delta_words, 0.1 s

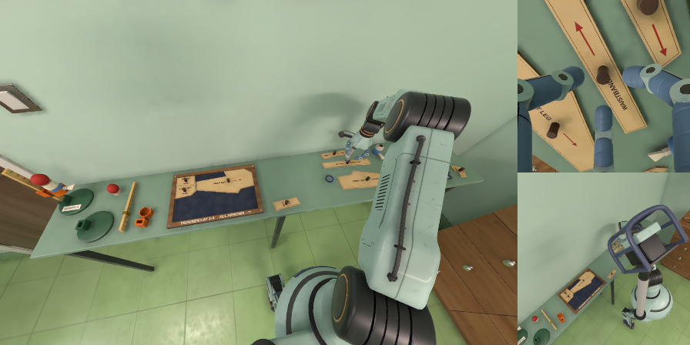R 456 654 559, 0 100 1, 77 0 64, 40, tips 0 -28 147, 24 14 147, -24 14 147. Base. Camera 713, 0 82 57, 100 0 0

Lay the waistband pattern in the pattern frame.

R right 4 down 22 near 2 tipaway 0 open 1t500499500i501500500m500500500 B500500500
